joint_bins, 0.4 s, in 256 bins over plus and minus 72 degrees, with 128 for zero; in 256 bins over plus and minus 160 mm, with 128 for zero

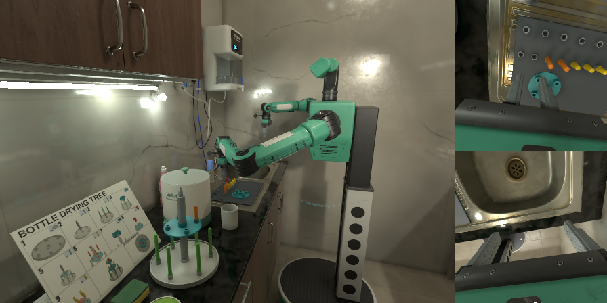R joints 125 79 -122 114 -83 89 -146, 477 -451 288, 0 0 -100, -1 -100 0, 110. L joints 65 35 -73 97 70 -95 57, 597 163 131, 0 1 -100, 0 -100 -1, 27. Torso joints 757. Base. Camera 120 1424 609, 33 -91 -23, -94 -34 -2

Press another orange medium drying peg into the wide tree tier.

128 128 128 128 128 128 128 255 126 118 125 119 123 132 129 61 128 128 128 128
